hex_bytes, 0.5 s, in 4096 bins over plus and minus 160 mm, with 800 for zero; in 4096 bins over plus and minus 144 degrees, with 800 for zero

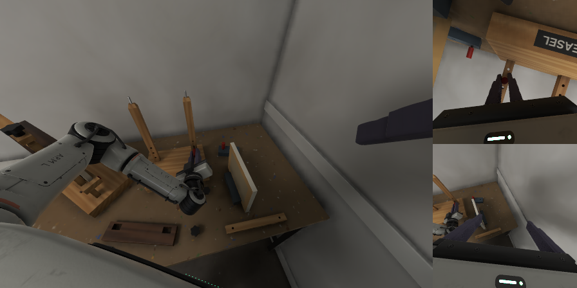R 240 106 104, 18 77 62, 96 0 -28, 128. L -95 485 429, -9 26 96, -88 42 -20, 17. Base. Head 16 45. Camera 1348, 0 71 71, 100 0 0

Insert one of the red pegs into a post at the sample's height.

8008008008008008000007D17FC899800800800FFD800800800800800
